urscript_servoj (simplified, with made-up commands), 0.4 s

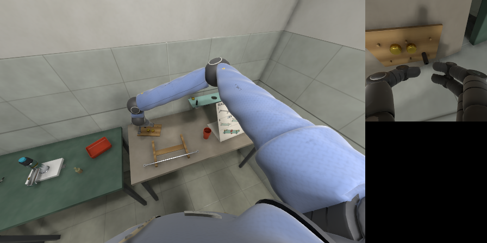R joints 87 4 -111 96 -62 -42 104, 801 202 80, 60 11 -79, 18 95 27, 24, tips 0 -24 158, 15 22 160, -15 23 160. Torso joints 794. Base. Camera 137 -13 789, 67 -9 -74, -14 -99 0
servoj([1.5245, 0.0672, -1.9392, 1.6736, -1.0750, -0.7375, 1.8183])
rq_move(215)
set_thumb([0.000, -0.024, 0.158])
set_index([0.015, 0.022, 0.160])
set_middle([-0.015, 0.023, 0.160])
set_torso([0.794])
set_base([0.000, 0.000, 0.0000])

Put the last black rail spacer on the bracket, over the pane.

servoj([1.5117, 0.0701, -1.9478, 1.6490, -1.0341, -0.7358, 1.7706])
set_index([0.015, 0.023, 0.160])
set_base([0.000, 0.000, -0.0001])
